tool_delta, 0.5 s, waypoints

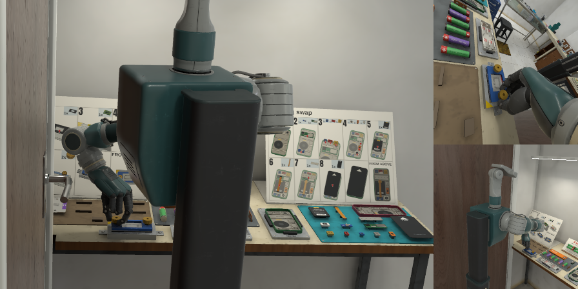R -196 726 1655, 4 100 -2, 90 -4 -43, 20, tips 15 26 125, 25 62 126, 6 60 126, -10 40 66, -21 39 60. Base. Camera 768, 3 29 96, 100 -9 0

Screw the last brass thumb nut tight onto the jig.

R500500501500497579481t503525492i497488495m500490494r500500496l501501496 B500500500
